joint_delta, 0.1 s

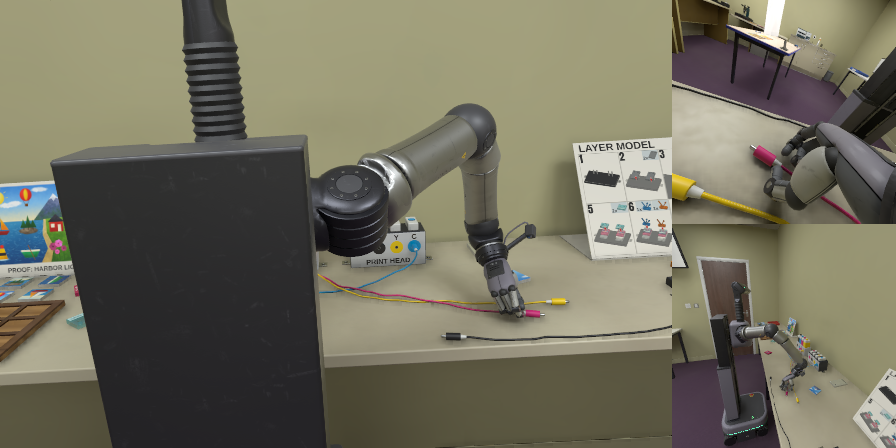R joints 121 46 -4 78 130 79 22, 310 -490 5, -16 -41 -90, -94 35 0, 9, tips 15 24 91, 15 54 91, 5 36 62, -9 34 56. Torso joints 729. Base. Camera -618 -148 490, 96 1 -29, -1 -100 -6

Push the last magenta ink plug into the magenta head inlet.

R486501507494500494501501t500500500i500500500m500500499r500500500
